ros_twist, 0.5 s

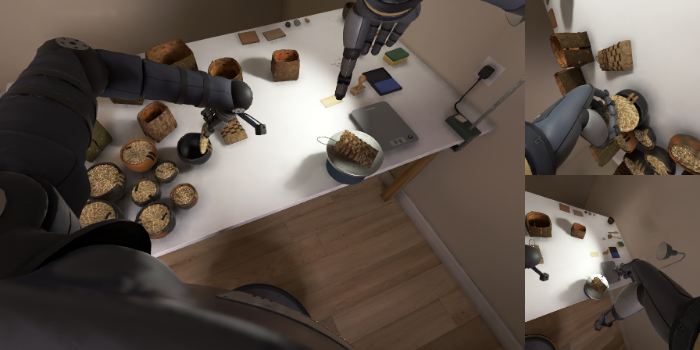R 477 37 501, 0 0 -100, 100 0 0, 96, tips 15 -12 123, 21 106 124, 4 106 125, -13 107 122, -28 104 102. L 499 385 146, -51 54 -67, -86 -27 44, 0, tips 18 -36 106, 22 -52 108, 7 -45 64, -10 -42 57, -21 -42 52. Camera 112 27 752, 46 20 -86, 40 -92 0

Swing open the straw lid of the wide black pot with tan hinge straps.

right_twist: {linear: {x: 0.000, y: 0.000, z: 0.000}, angular: {x: 0.00, y: 0.00, z: 0.00}}
right_gripper: {position: 0.096}
right_thumb: {thumb_x: 0.000, thumb_y: 0.000, thumb_z: 0.000}
right_index: {index_x: 0.000, index_y: 0.000, index_z: 0.000}
right_middle: {middle_x: 0.000, middle_y: 0.000, middle_z: 0.000}
right_ring: {ring_x: 0.000, ring_y: 0.000, ring_z: 0.000}
right_little: {little_x: 0.000, little_y: 0.000, little_z: 0.000}
left_twist: {linear: {x: 0.013, y: -0.056, z: -0.022}, angular: {x: 0.26, y: -0.03, z: 0.09}}
left_gripper: {position: 0.000}
left_thumb: {thumb_x: -0.002, thumb_y: 0.017, thumb_z: 0.006}
left_index: {index_x: 0.004, index_y: -0.017, index_z: 0.010}
left_middle: {middle_x: 0.000, middle_y: 0.000, middle_z: 0.002}
left_ring: {ring_x: 0.001, ring_y: -0.001, ring_z: 0.001}
left_little: {little_x: -0.001, little_y: 0.000, little_z: 0.002}
